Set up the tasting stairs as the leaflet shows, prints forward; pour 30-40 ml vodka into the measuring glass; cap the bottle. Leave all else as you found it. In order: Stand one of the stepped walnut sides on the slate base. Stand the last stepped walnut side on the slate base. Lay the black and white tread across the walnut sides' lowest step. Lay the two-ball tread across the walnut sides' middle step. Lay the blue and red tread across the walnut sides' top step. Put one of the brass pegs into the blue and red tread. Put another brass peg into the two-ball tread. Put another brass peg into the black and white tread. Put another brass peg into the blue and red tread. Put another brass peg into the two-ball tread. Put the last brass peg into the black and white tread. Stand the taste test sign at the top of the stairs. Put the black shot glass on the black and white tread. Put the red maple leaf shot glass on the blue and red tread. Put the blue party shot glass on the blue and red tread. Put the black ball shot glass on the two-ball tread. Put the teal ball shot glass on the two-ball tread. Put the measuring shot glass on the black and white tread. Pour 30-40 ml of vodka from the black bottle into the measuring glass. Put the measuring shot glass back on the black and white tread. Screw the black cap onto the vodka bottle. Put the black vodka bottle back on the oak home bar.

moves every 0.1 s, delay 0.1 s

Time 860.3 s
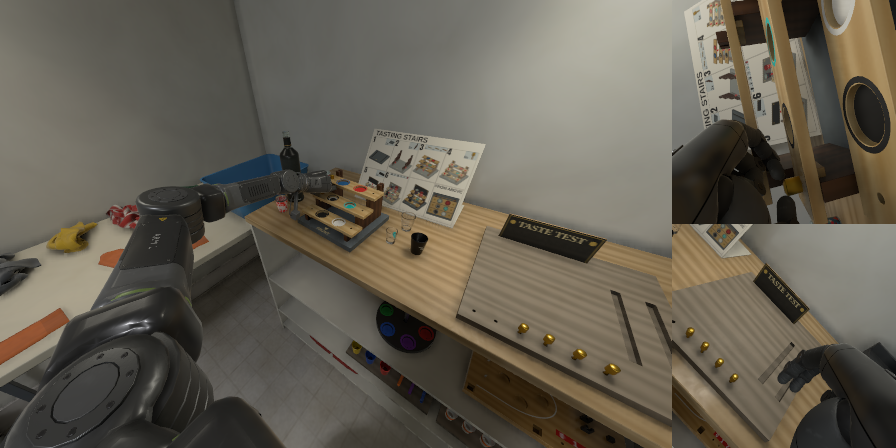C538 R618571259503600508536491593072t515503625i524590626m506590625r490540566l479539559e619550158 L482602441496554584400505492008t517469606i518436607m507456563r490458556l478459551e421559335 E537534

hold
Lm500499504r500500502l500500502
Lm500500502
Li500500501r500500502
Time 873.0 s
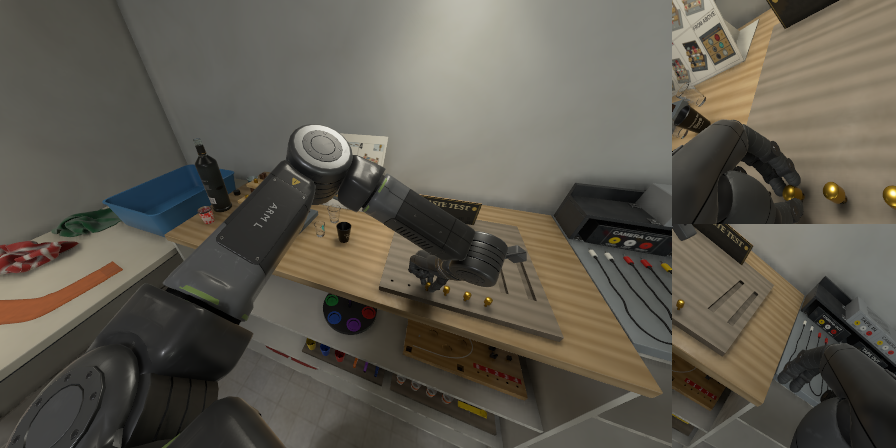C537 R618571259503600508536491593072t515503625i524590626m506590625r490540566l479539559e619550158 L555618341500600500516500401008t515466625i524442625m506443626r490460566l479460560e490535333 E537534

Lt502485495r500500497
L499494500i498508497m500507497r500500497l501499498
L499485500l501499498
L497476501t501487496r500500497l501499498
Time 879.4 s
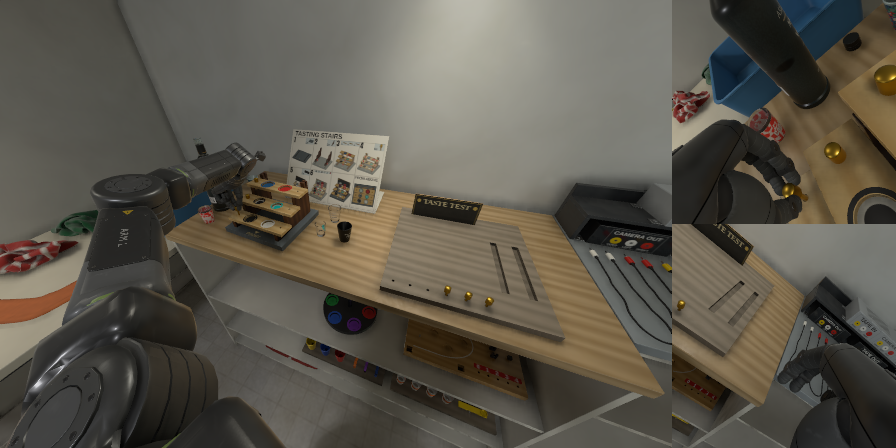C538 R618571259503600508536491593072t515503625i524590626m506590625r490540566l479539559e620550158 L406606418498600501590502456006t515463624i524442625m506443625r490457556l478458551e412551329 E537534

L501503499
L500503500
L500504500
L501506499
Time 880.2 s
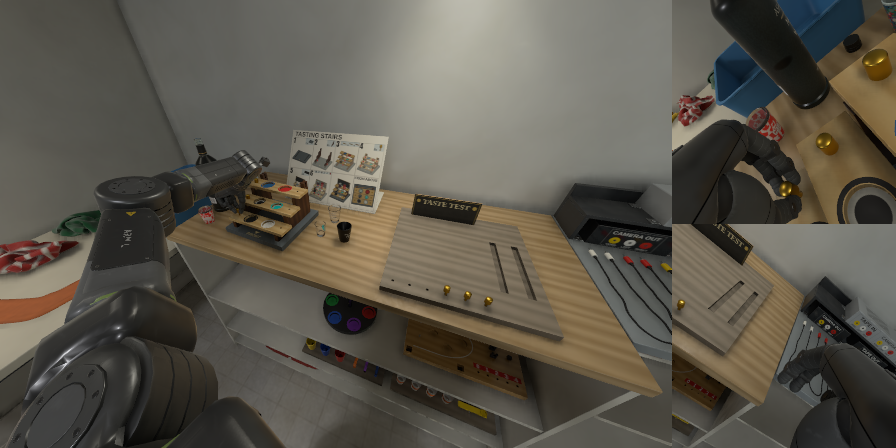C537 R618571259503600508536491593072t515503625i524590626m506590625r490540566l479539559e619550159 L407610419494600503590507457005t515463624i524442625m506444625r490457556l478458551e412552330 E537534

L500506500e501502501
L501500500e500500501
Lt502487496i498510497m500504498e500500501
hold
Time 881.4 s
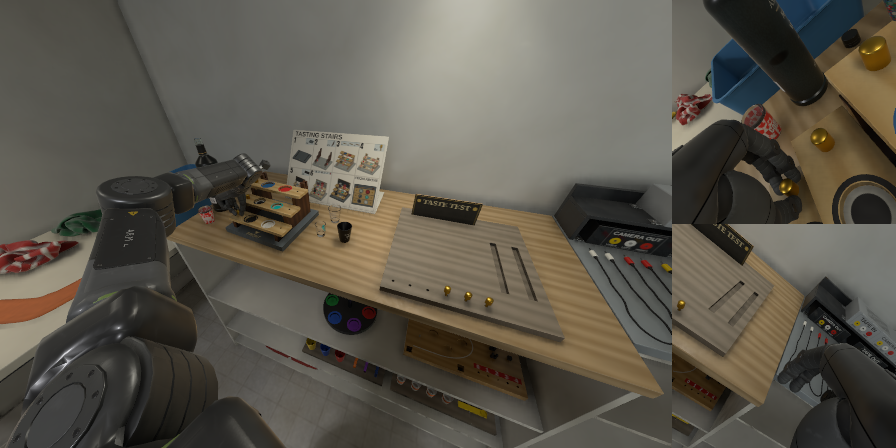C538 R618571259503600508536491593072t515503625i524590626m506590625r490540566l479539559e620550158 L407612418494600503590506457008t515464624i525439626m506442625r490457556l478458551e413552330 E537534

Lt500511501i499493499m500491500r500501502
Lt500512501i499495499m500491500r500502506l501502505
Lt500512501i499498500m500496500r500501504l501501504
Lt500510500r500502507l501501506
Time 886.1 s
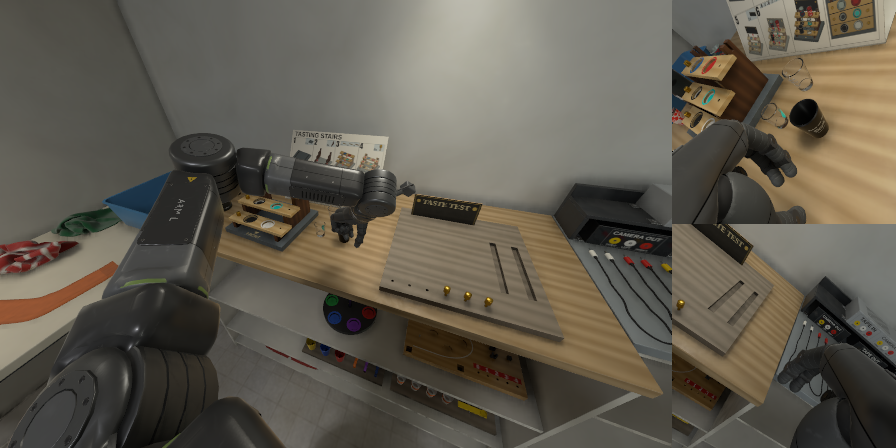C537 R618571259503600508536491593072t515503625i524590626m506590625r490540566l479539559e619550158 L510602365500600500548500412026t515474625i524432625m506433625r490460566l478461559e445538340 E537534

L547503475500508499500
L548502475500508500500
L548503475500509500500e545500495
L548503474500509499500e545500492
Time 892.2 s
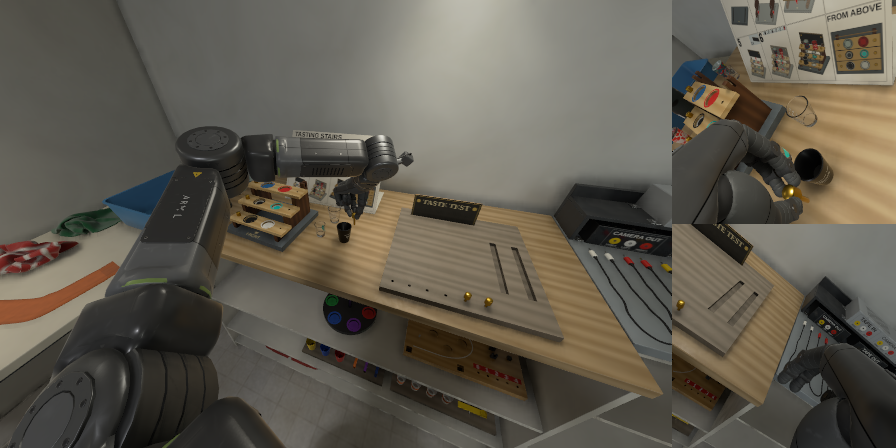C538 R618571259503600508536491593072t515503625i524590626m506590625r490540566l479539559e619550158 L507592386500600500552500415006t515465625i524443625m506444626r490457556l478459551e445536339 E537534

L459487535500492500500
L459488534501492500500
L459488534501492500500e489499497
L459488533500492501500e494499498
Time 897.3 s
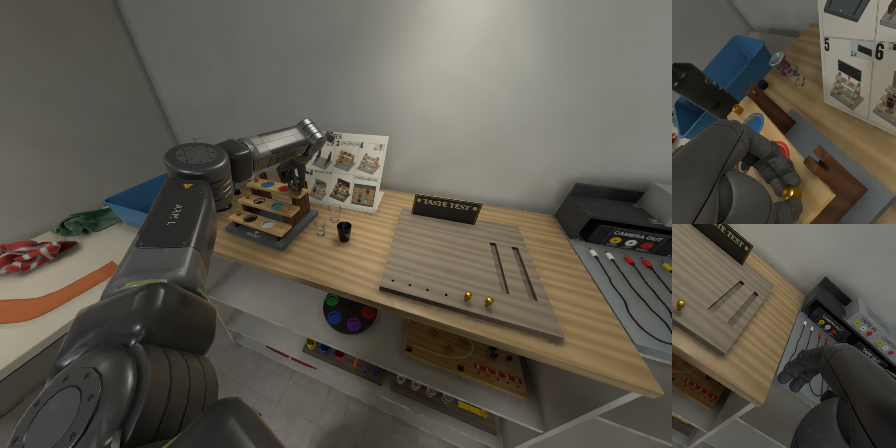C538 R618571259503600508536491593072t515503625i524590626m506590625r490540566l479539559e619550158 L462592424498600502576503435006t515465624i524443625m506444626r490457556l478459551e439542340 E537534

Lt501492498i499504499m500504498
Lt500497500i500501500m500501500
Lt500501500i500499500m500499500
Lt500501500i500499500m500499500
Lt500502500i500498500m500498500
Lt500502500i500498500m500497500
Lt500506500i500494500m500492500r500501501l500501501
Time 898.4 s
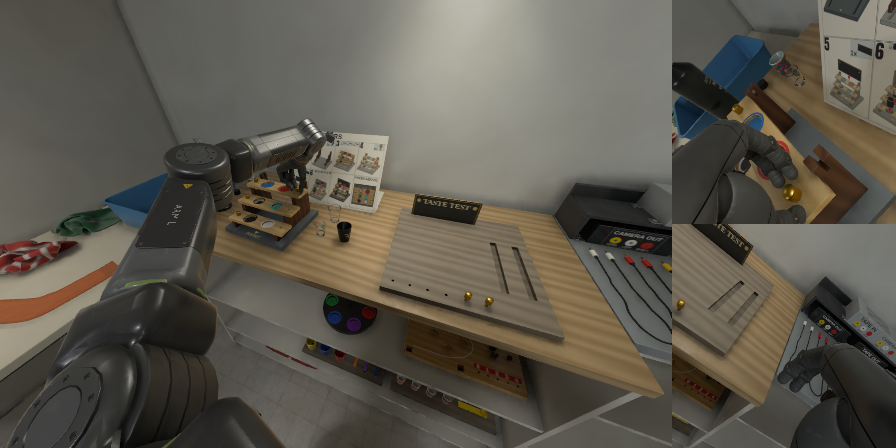C538 R618571259503600508536491593072t515503625i524590626m506590625r490540566l479539559e619550158 L461592424498600502576503435023t515473625i524435625m506434626r490459558l478460553e439542340 E537534

Lt500498500r500500502l500500502
L500498499t500496500
L500495499t500496500r500500502
L500490499r500500502l500500502
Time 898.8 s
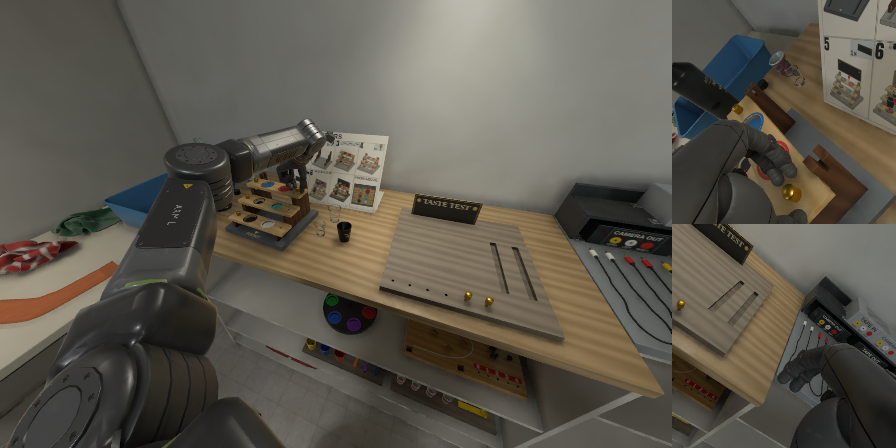C538 R618571259503600508536491593072t515503625i524590626m506590625r490540566l479539559e619550158 L461592424498600502576503435028t515476624i524433625m506432625r490460563l478461557e439542340 E537534

L500482499r500500502
L502477497r500500502
L515478487500503500500r500500502l501500501e499487497
L530483475500506500500e496486496
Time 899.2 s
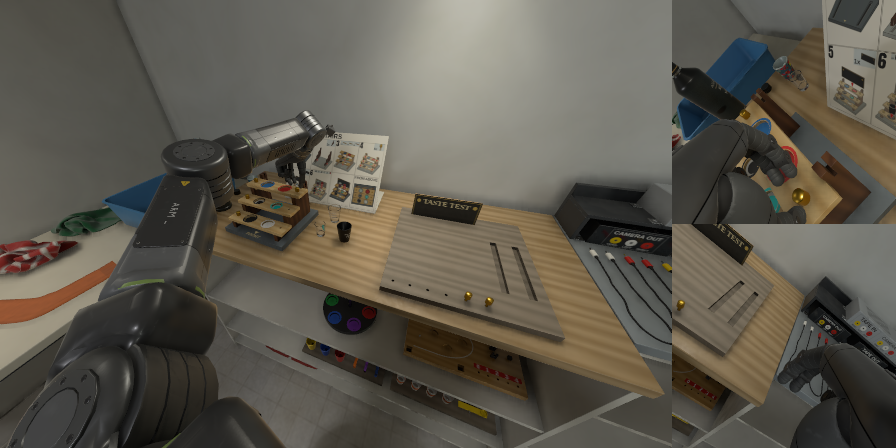C538 R618571259503600508536491593072t515503625i524590626m506590625r490540566l479539559e619550158 L462586424498600502576502435026t515474624i524433625m506432625r490460565l478461559e439540339 E537534

L540490467500508500500
L543495464500508500500
L542499465499508500500
L542499465499508500500e507494500
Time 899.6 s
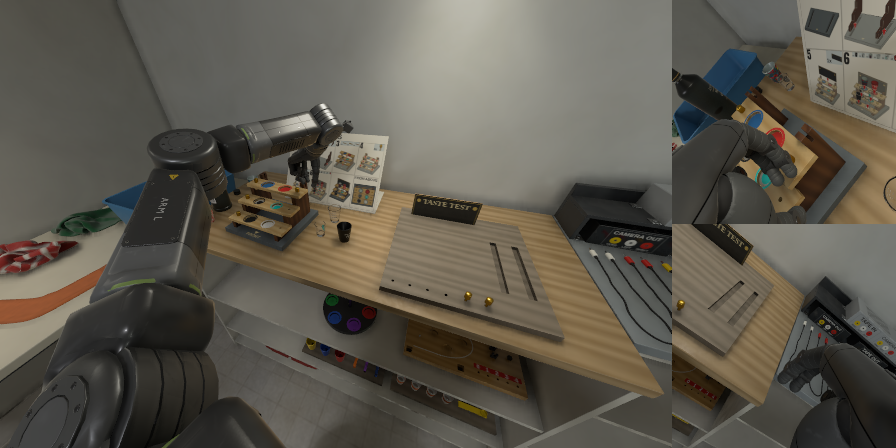C538 R618571259503600508536491593072t515503625i524590626m506590625r490540566l479539559e619550158 L477581412498600502569503427026t515474624i524433625m506432625r490460566l479461559e437536338 E537534

L543500464499508500500e510493500
L543499465499508499500e514493501
L542499465499508499500e515494501
L543499465499508500500e519494501
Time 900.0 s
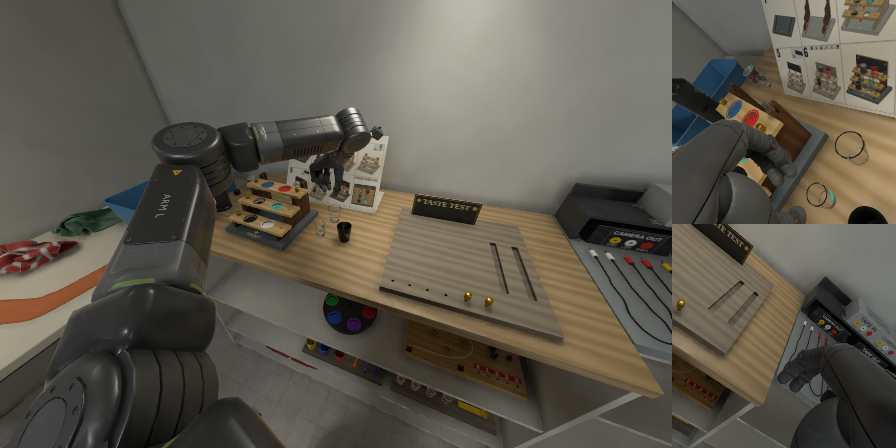C538 R618571259503600508536491593072t515503625i524590626m506590625r490540566l479539559e619550158 L495581398498600502560503420026t515474624i524433625m506432625r490460566l479461559e441534338 E537534

L542499465499508500500e522494501
L542500465499508500500e524493500
L542499465499508499500
L542499466499508499500
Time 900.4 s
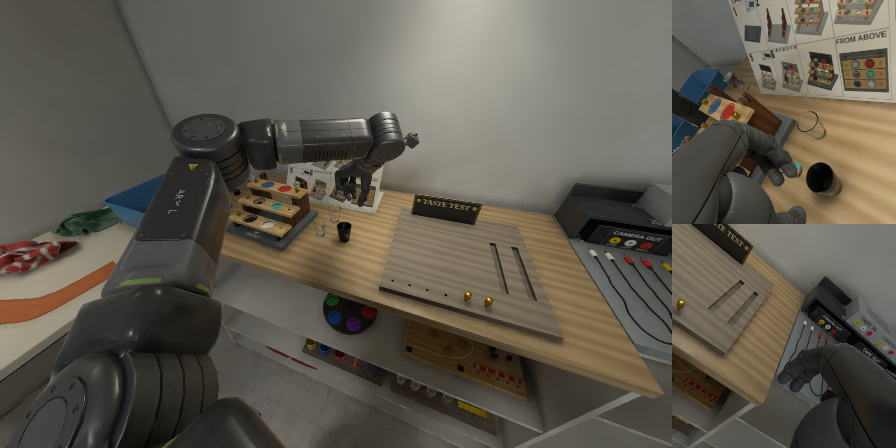C538 R618571259503600508536491593072t515503625i524590626m506590625r490540566l479539559e619550158 L513581384499600501550502414026t515474624i524433625m506432625r490460566l479461559e450531338 E537534

L542500465499508500500
L542500465500508500500e532494496
L541502465500508499500e532495495
L541506465499508499500e534497494
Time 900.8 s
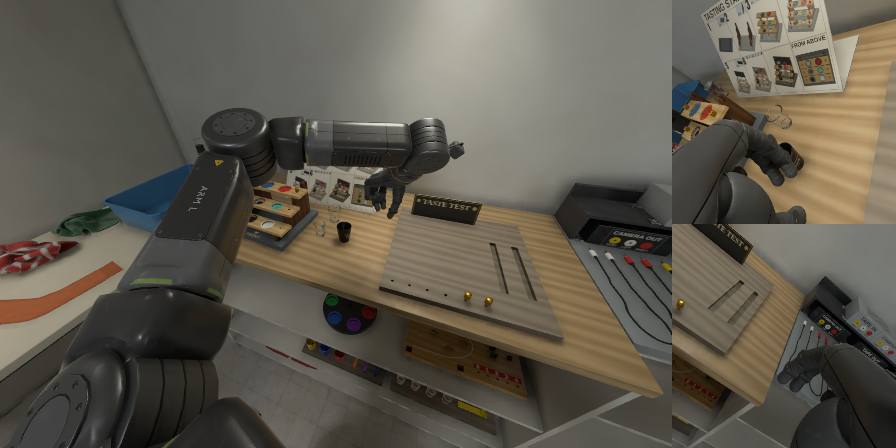C538 R618571259503600508536491593072t515503625i524590626m506590625r490540566l479539559e619550158 L531582369499600501540502408026t515474624i524433625m506432625r490460566l479461559e463529338 E537534

L539512467499507500500
L539517468499507500500
L538521469500506499500
L536523470500505499500
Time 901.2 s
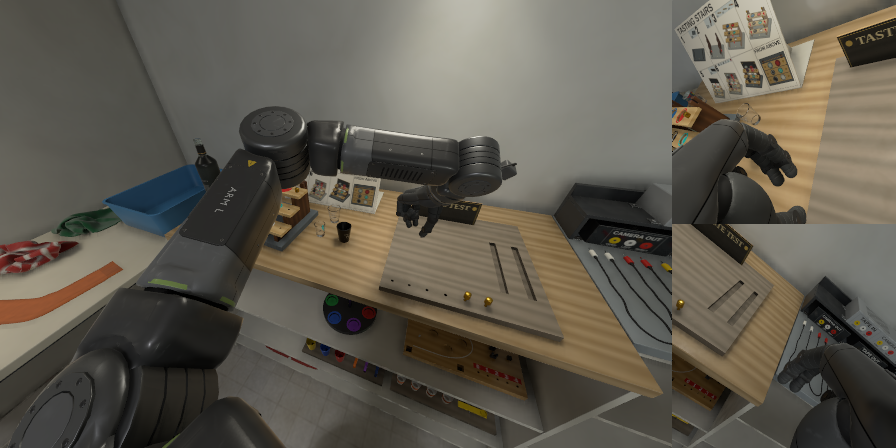C537 R618571259503600508536491593072t515503625i524590626m506590625r490540566l479539559e619550158 L548586355499600500530501405026t515474624i524433625m506432625r490460566l479461559e477530336 E537534

L536526469500505499500e536512489
L535526470500505499500e537511486
L535526470500506500500
L534525471500505500500
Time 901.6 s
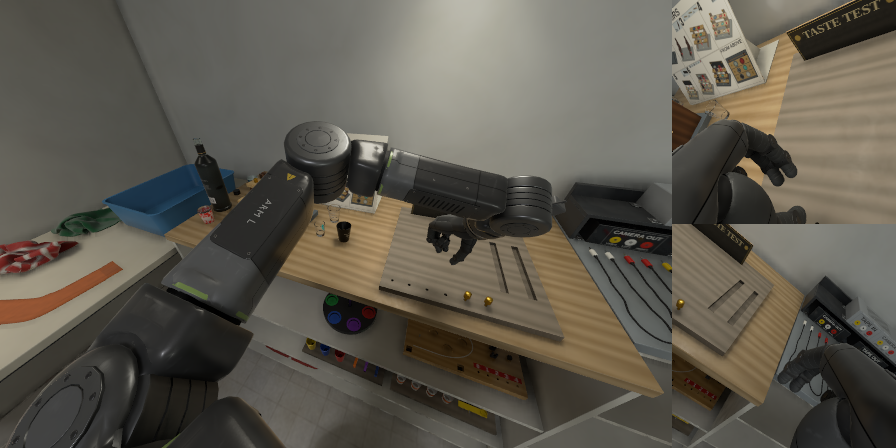C538 R618571259503600508536491593072t515503625i524590626m506590625r490540566l479539559e619550158 L564597343500600500523500403026t515474624i524433625m506432625r490460566l479461559e493535331 E537534

L527527477499504499500
L518526484500503499500
L508517493
hold
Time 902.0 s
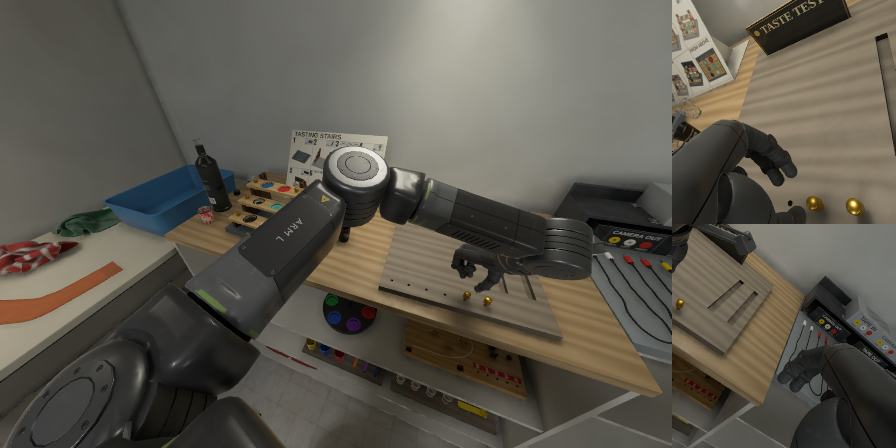C537 R618571259503600508536491593072t515503625i524590626m506590625r490540566l479539559e619549159 L576608333500600500517500401026t515474624i524433625m506432625r490460566l479461559e504542326 E537534

L498498500
hold
L498500500t500501500
L497508500t500496500i499502500m500502500r500500499
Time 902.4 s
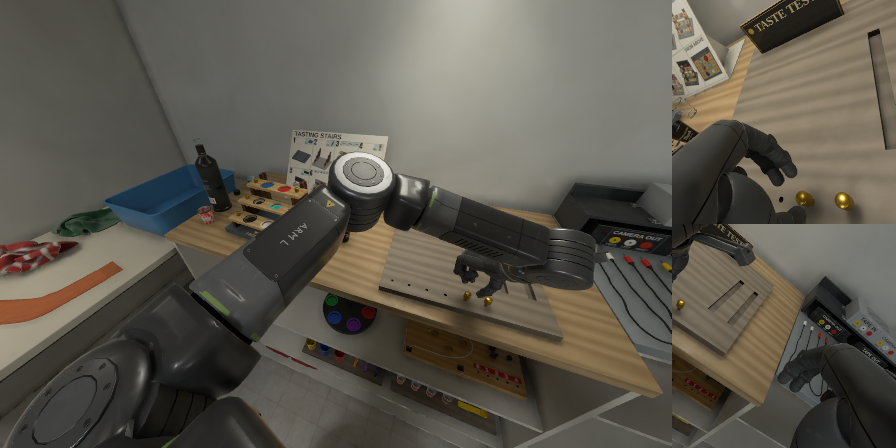C537 R618571259503600508536491593072t515503625i524590626m506590625r490540566l479539559e619549159 L577610333500600500516500401026t515474624i524433625m506432625r490460566l479461559e506543325 E537534

L496517500t500499500i500501500m500501500r500499500
L496518500t500497500i500502500m500501500r500500499e503509500
L498514500t500501500i500499500r500500501e502505499
L499506500i500499500
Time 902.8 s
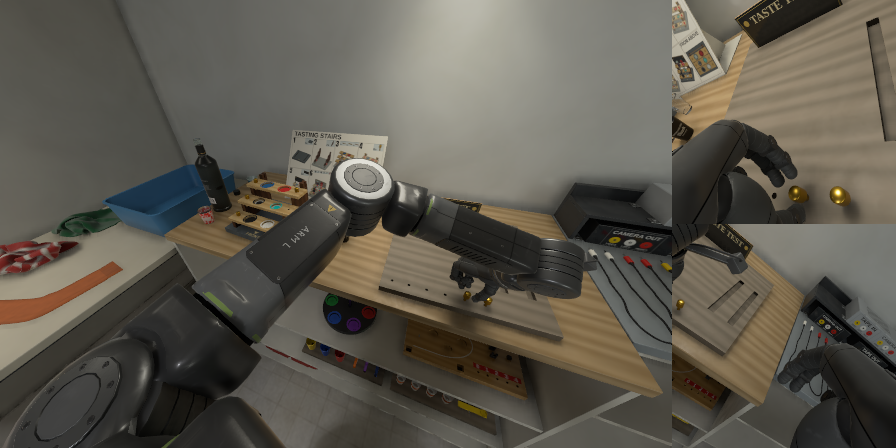C537 R618571259503600508536491593072t515503625i524590626m506590625r490540566l479539559e619549159 L576616333500600500516500401023t515472624i524434625m506434625r490459566l479461559e506546326 E537534

L499502500
hold
hold
hold
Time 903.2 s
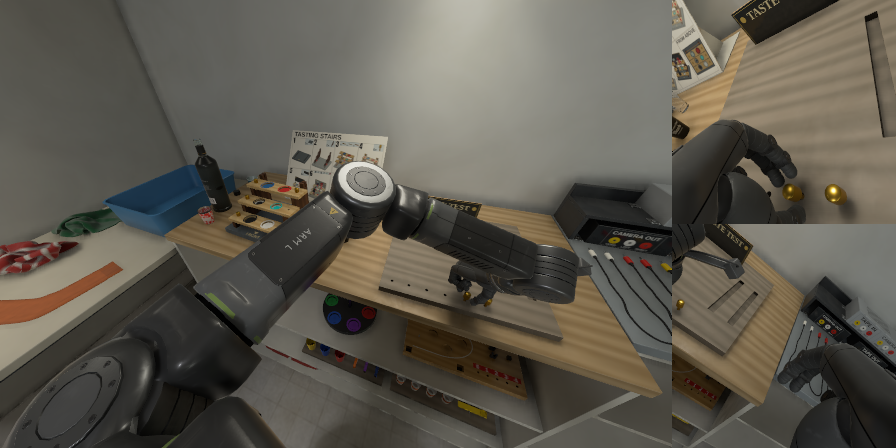C537 R618571259503600508536491593072t515503625i524590626m506590625r490540566l479539559e619550159 L576618333500600500516500401024t515473624i524433625m506434625r490460566l479461559e506547326 E537534

hold
L498499500
L497499500
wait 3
Lt500496500i500505500m500504500
hold
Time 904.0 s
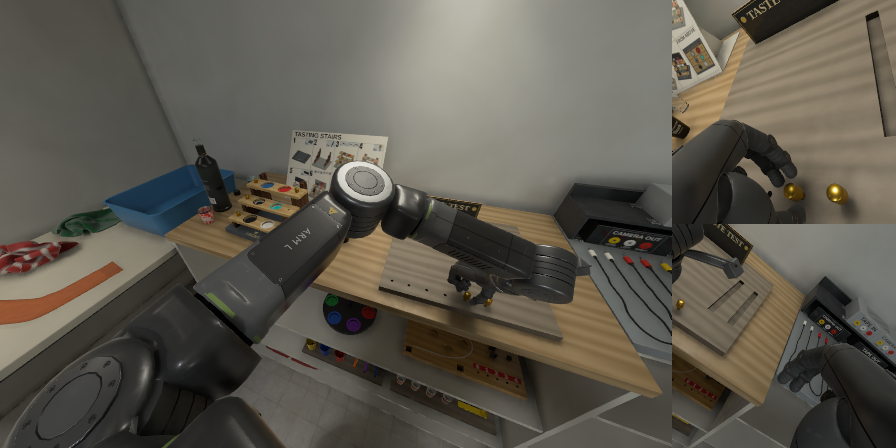C537 R618571259503600508536491593072t515503625i524590626m506590625r490540566l479539559e619550159 L576618333500600500516500401024t515473624i524433625m506434625r490460566l479461559e506547326 E537534

Lt500496500i500505500m500504500
Lt500496500i500506500m500504500
Li500505500m500504500
Lt500497500i500506500m500504500
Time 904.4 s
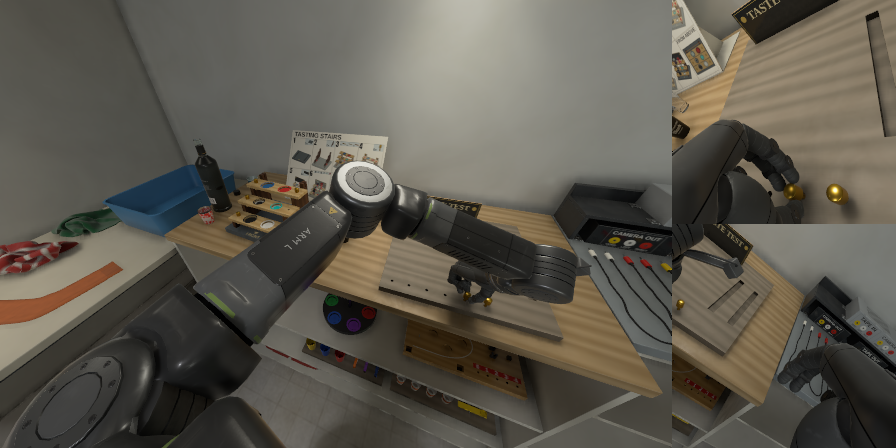C537 R618571259503600508536491593072t515503625i524590626m506590625r490540566l479539559e619550159 L576618333500600500516500401013t516468624i524440626m506439625r490460566l479461559e506547326 E537534

Lt500496500i500506500m500505500
Lt500501500i500501499m500504500
Lm500505500
Lt500496499i499504499m500501500r500500499
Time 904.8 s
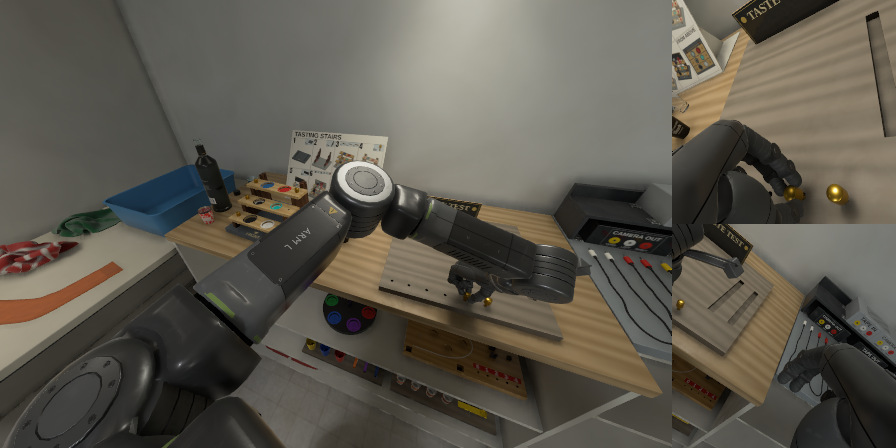C537 R618571259503600508536491593072t515503625i524590626m506590625r490540566l479539559e619550159 L576618333500600500516500401009t515468625i524443626m506444625r490460566l479461559e506547326 E537534

Lt501489497i499507499m500501499r500500498l500500499
Lt501486496i499508498m500502498r500500497l500500497
L499494500r500500497l501500497
L499485500t501489497i498508497m500504498r500500497
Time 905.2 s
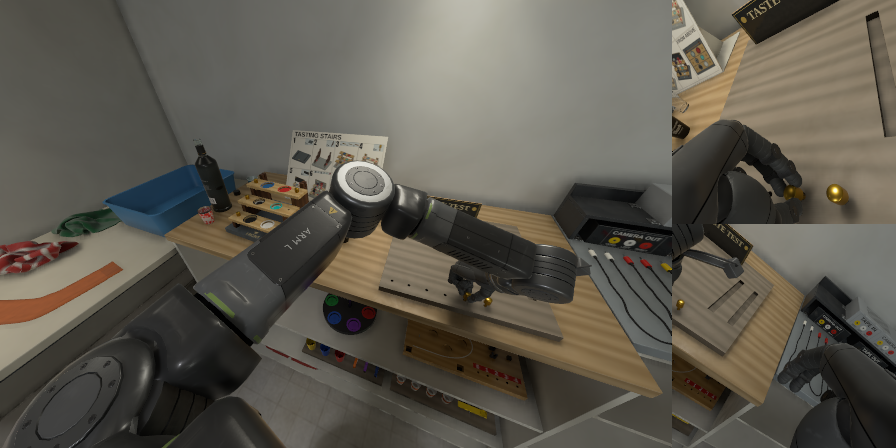C537 R618571259503600508536491593072t515503625i524590626m506590625r490540566l479539559e619550159 L576618333500600500516500401006t515466624i525444626m506444625r490460564l479461558e506547326 E537534

L497476501r500500497l501499498
L494472502r500500497l500500498
L483477509499498500500t502490497m499504498r500500497l500500498
L468484520499496500500r500500497l500500498e472486515
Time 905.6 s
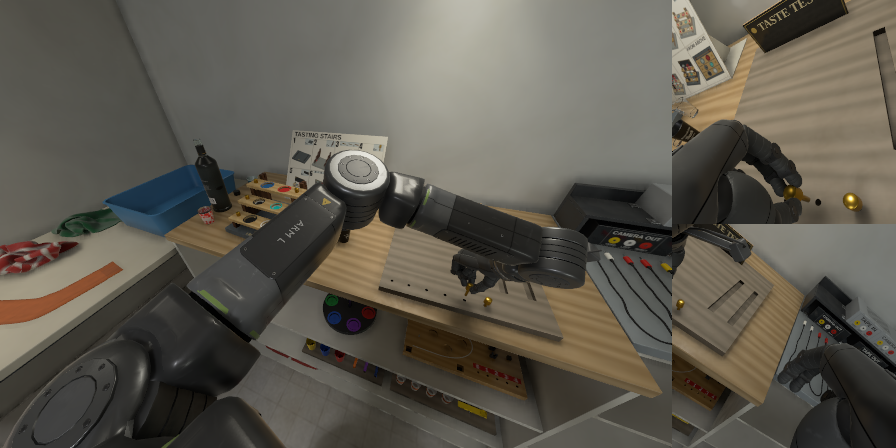C537 R618571259503600508536491593072t515503625i524590626m506590625r490540566l479539559e619550159 L574609334500600500516500401006t514465624i525444626m507444625r490460561l479460555e504543327 E537534

L455490530500494500500e463489520
L451492532500493500500t503490497r500499497l500499498e458491520
L451493531500493500500e457494518
L452491530500494500500t503488497i497509497e457494515
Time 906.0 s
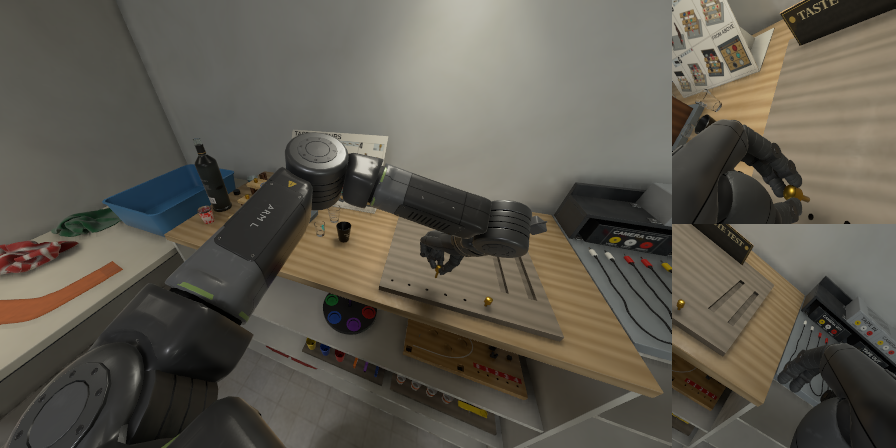C538 R618571259503600508536491593072t515503625i524590626m506590625r490540566l479539559e619550158 L557605345500600500525500403006t515465624i525444626m506445625r490460558l479460552e489538334 E537534

L452492530500493501500t503486496i497510496m500504498r499499499l500499499e457495512
L452491531500492501500i497511496e458495509
L452488531500492500500r499499499l500499499e456496507
L452487531500491500500r500498499e456497505
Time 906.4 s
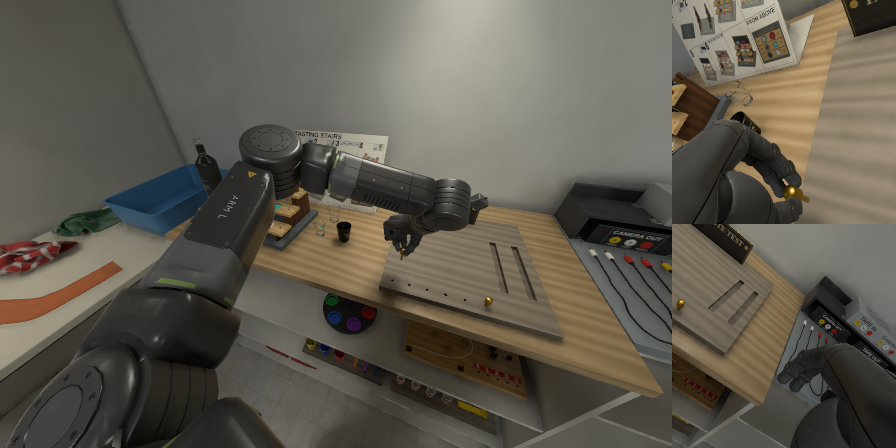C538 R618571259503600508536491593072t515503625i524590626m506590625r490540566l479539559e619550158 L537601358500600500535500406006t515465624i524444626m506445624r490459557l478459551e471536339 E537534

L452488530500491500500e459497502
L453487530500490500500
L453487530500490500500
L453486530500490501500
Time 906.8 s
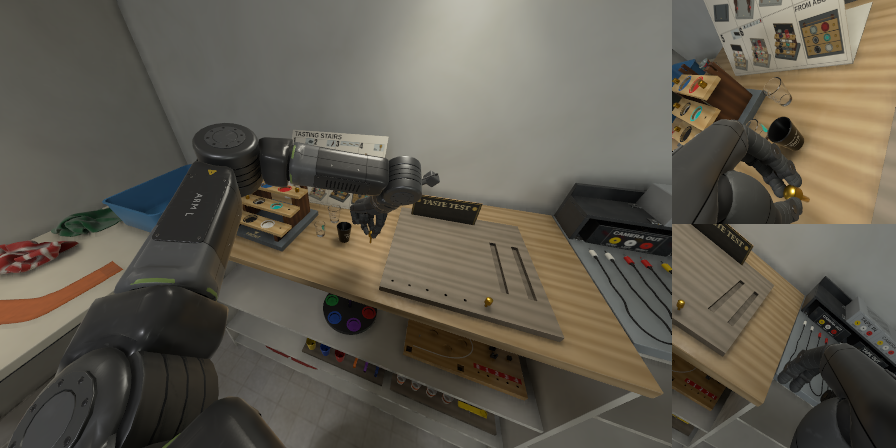C538 R618571259503600508536491593072t515503625i524590626m506590625r490540566l479539559e619550158 L518596370501600500547499412006t515465624i524444626m506445624r490457556l478458551e454535340 E537534

L453487530500490501500e469500496
L452487531500490500500e468499494
L454488530500491500500e471501494
L452491530501491500500e473504494
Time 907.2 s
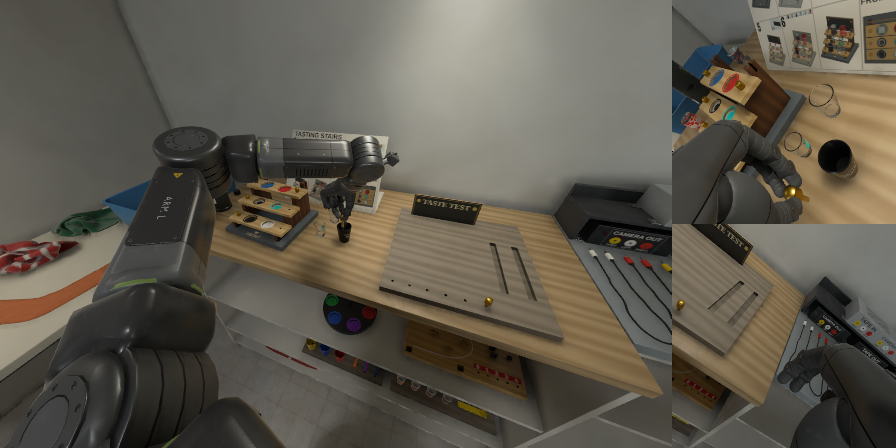C538 R618571259503600508536491593072t515503625i524590626m506590625r490540566l479539559e619550158 L501592381500600499558499418006t515465624i524444626m506445624r490457556l478458551e439535338 E537534

L452494530501492501500e476504494
L452496531500493501500
L453497531500493500500
L453499531501493500500i497512496m500503499
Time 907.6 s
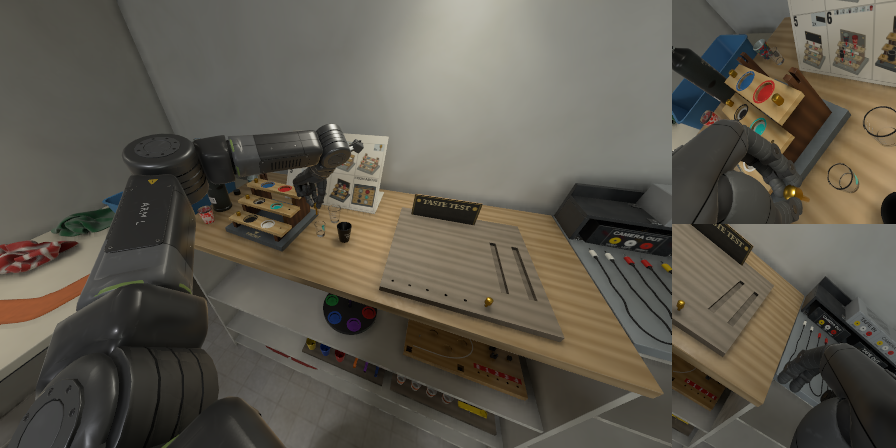C538 R618571259503600508536491593072t515503625i524590626m506590625r490540566l479539559e619550158 L478589395500600499568499426006t515465624i524444626m506445624r490457556l478458551e429537336 E537534

L452499531501493500500
L452499530500494500500e489503496
L461503525500495500500
L477509515
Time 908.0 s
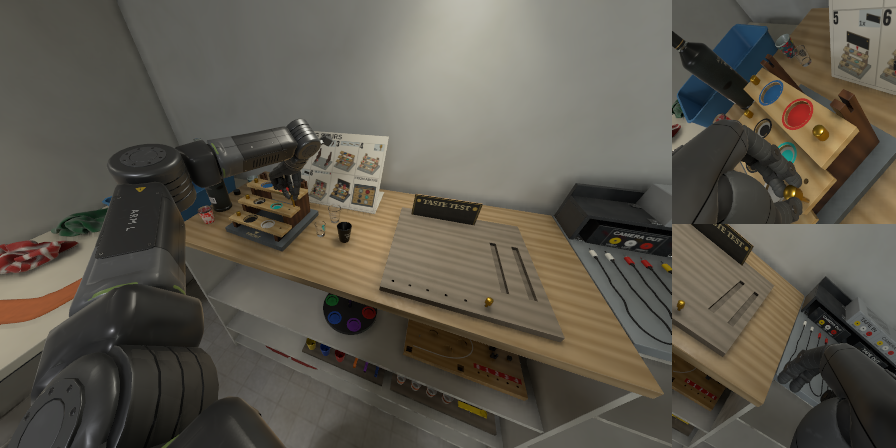C538 R618571259503600508536491593072t515503625i524590626m506590625r490540566l479539559e619550158 L458589408501600499574499433006t515465624i524444626m506444625r490457556l478458551e423540334 E537534

L491511505501499501500
L498506501
hold
hold
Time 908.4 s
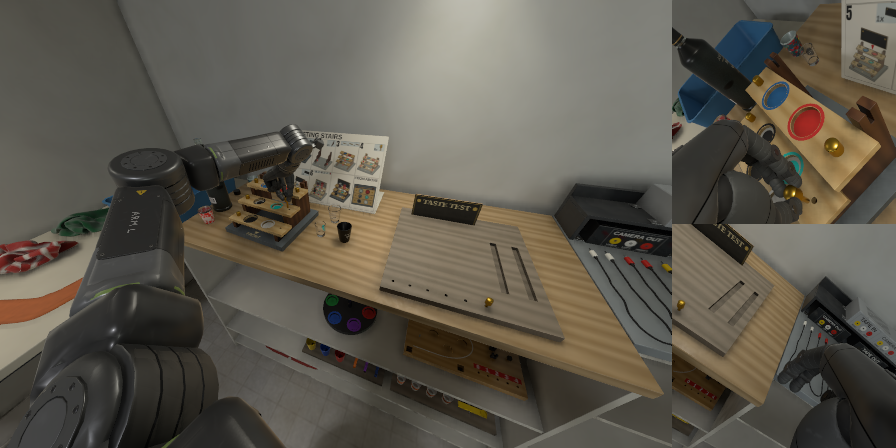C538 R618571259503600508536491593072t515503625i524590626m506590625r490540566l479539559e619550158 L454593411500600500576500434006t515465624i524444626m506444625r490457556l478458551e422542334 E537534

Li497513495
hold
hold
L502498499
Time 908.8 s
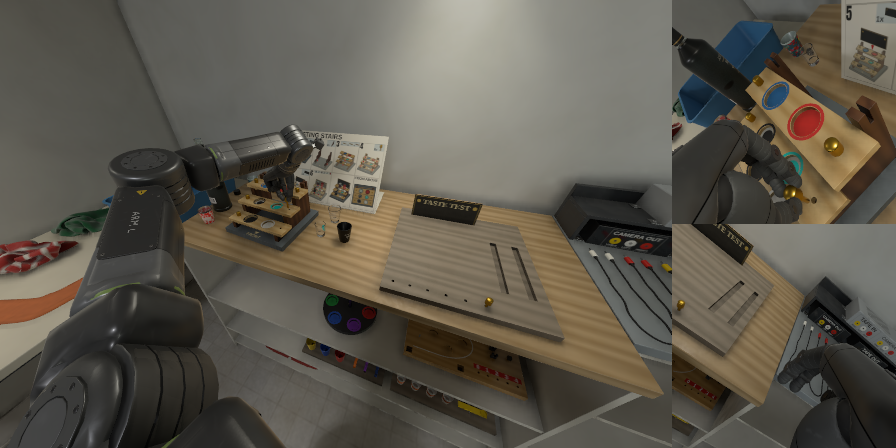C538 R618571259503600508536491593072t515503625i524590626m506590625r490540566l479539559e619550158 L454593411500600500576500434006t515465624i524445626m506445625r490457556l478458551e422542334 E537534

hold
hold
hold
L501502501
L502505503
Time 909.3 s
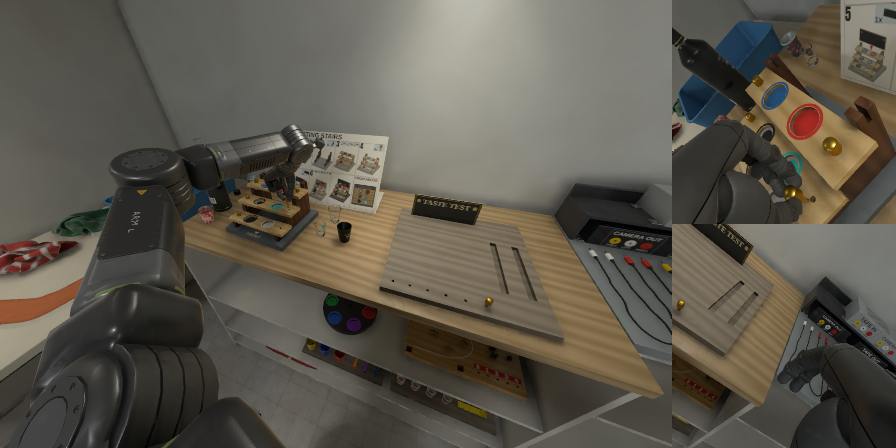C538 R618571259503600508536491593072t515503625i524590626m506590625r490540566l479539559e619550158 L455593411500600500576500434006t515465624i524445626m506445625r490457556l478458551e422542334 E537534

L501505502
L500502501
L498501499
L498501499
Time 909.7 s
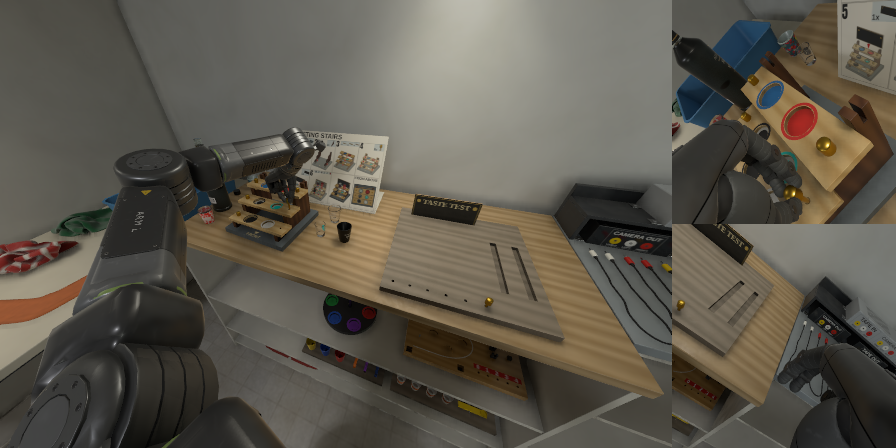C538 R618571259503600508536491593072t515503625i524590626m506590625r490540566l479539559e619550158 L455595412500600500575500434006t515465624i524445626m506445625r490457556l478458551e423542334 E537534

L499501499
L500501499
L500501499
L501501500
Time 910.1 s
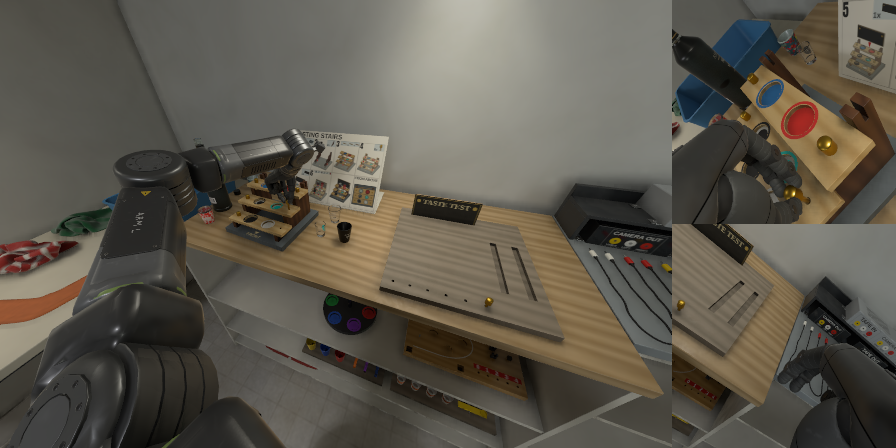C538 R618571259503600508536491593072t515503625i524590626m506590625r490540566l479539559e619550158 L455596412500600500576500434006t515465624i524445626m506445625r490457556l478458551e423543334 E537534

hold
Lt504486496m500502500
L500499499
hold
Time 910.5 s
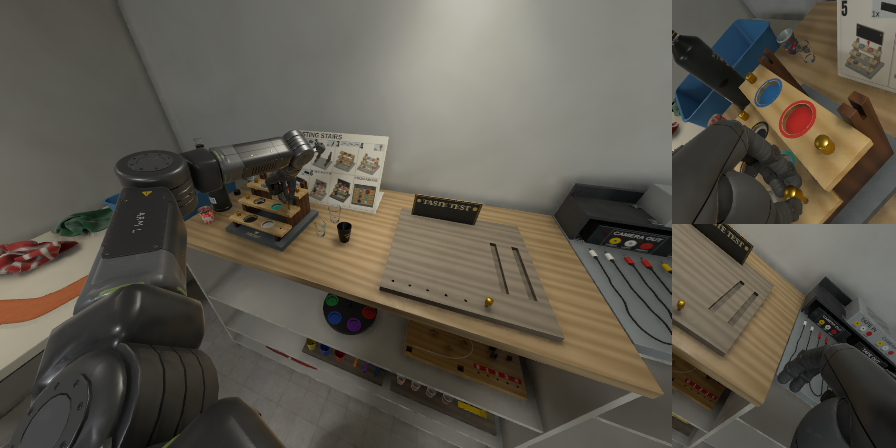C538 R618571259503600508536491593072t515503625i524590626m506590625r490540566l479539559e619550158 L455596412500600500576500434006t515465624i524445626m506444625r490457556l478458551e423543334 E537534

hold
L499500499500500499500
L499502499
L500503499
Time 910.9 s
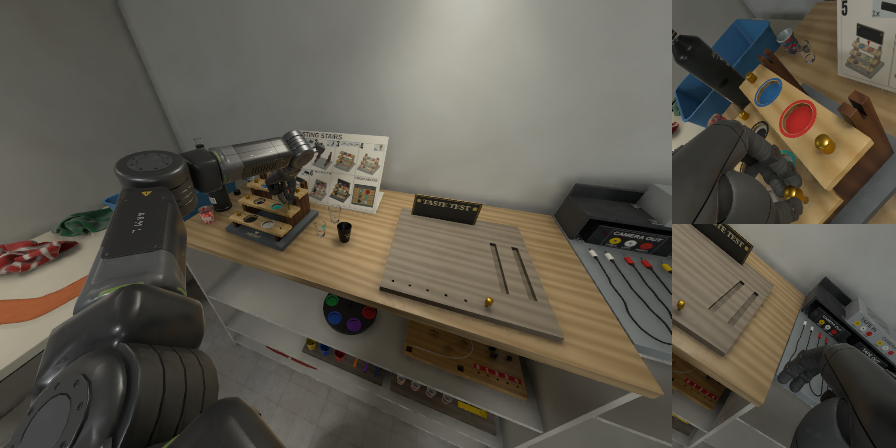C538 R618571259503600508536491593072t515503625i524590626m506590625r490540566l479539559e619550158 L455596412500600500576500434006t515465625i524445626m506444626r490457556l478458551e423543334 E537534

L500503500
L500503500
L500504500
L500505499
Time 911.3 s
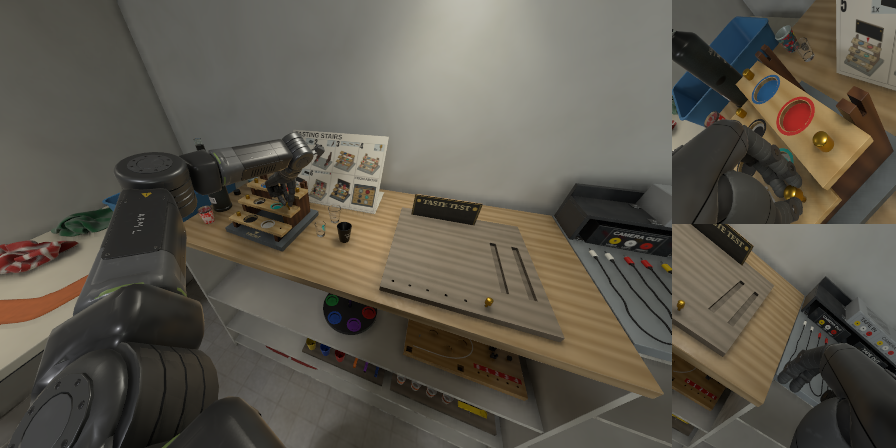C538 R618571259503600508536491593072t515503625i524590626m506590625r490540566l479539559e619550158 L455598412501600500576499434006t515465625i524445626m506444626r490457556l478458551e422544334 E537534

L500505499
L500505499
L500505500
L500503500
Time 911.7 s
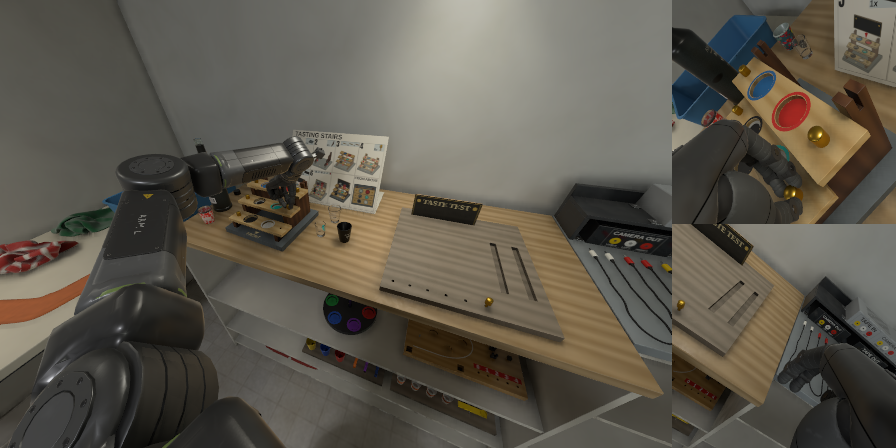C538 R618571259503600508536491593072t515503625i524590626m506590625r490540566l479539559e619550158 L455601411501600500575499434006t515465625i524445626m506444626r490457556l478458551e422545334 E537534

L500501500
hold
L500501500
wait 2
R492509518499504500500t500505500i500495500m500494500 Lt502493498i498506497m500501499
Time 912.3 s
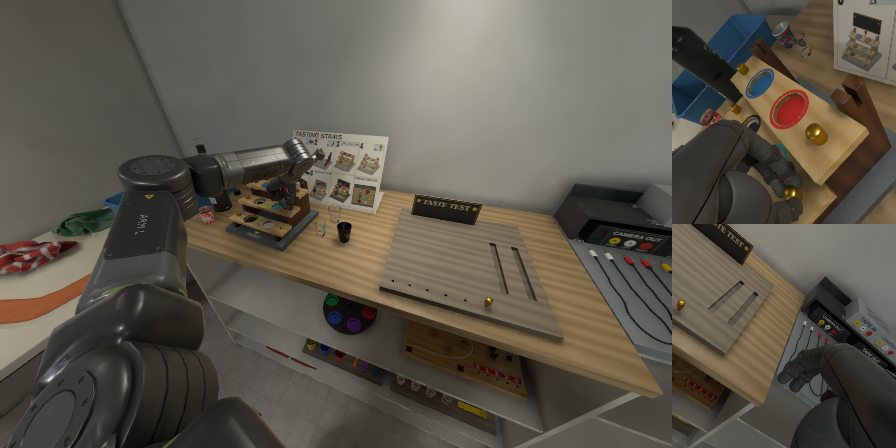C537 R618571259503600508536491593072t515503625i524590626m506590625r490540566l479539559e619550158 L455601412501600500576499434006t515465625i524445626m506445625r490457556l478458551e422545335 E537534

R485518537499508501500t500510500i500490500m500489500 Lt500501500i500501500m500501500
R480523547499509501500t500511500i500489500m500488500 L500498501i500499500m500499500
R480523548499509501500t500511500i500489500m500488500 L500492501t500501500i500499500m500498500
R480522546499509501500t500510500i500488500m500488500e509483560 L500483500t500501500i500498500m500497500
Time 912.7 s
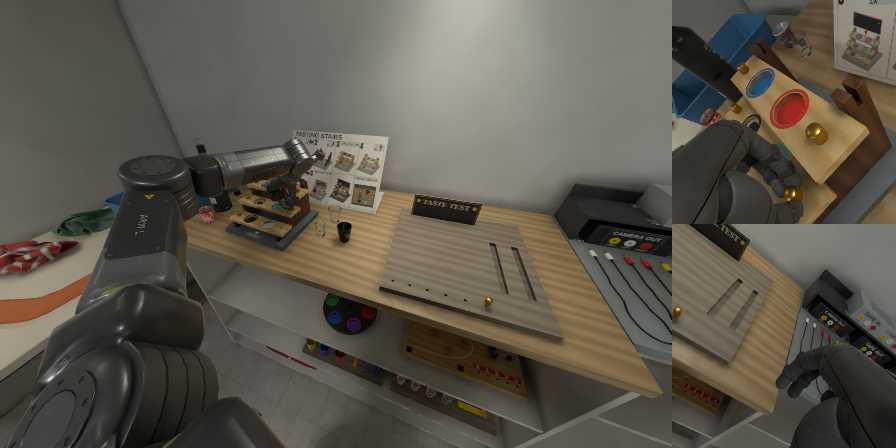C537 R613577271503600507544493589055t515511625i524581626m506581626r490540566l479539559e624545171 L455601412501600500576500434008t515467625i524444627m506445625r490457556l478458551e422545335 E537534

R481522544499510501500t500509500i500488500m500489500e505485561 L502476496500502500500t500502500i500497500m500496500
R481522543499510501500t500510500i500494500m500494500e501489562 L510477483500512500500t500508500i500490499m500491500r500502504l500501503
R480523543499509501500t500500499 L519481469501523500500i499489499m500491500r500501504
R480522544500509500500t500506499i499495499m500496499r500500499l500500499 L525484461502529500500t500504500i499492499r500502507l501502506
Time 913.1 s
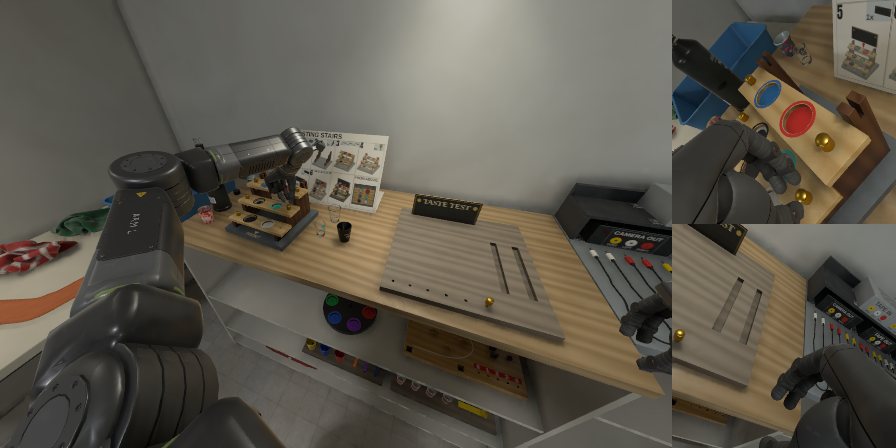C538 R605587290502600504556496582031t515522625i524568626m506568626r490540566l479539559e626538196 L456594409501600500571499430015t515470625i524440626m506439625r490457556l478459551e420543333 E537534

R481521543500510500500t500503500i500498500m500499500r500499500l501500500 L526485460502530500500i500497500
R481522544499510501500t500506499i500497499m500497499r500500499e484504560 L526484459502531500500r500500504l500500503
R481522544499509501500t499500500i500501500m500501500r500500501l500500501e480505557 L526484460501531499500i500501500r500500502l500500502e479504485
R481522544499509501500t499500500i500501500e476509556 L526484460501531499500r500500502l500500502
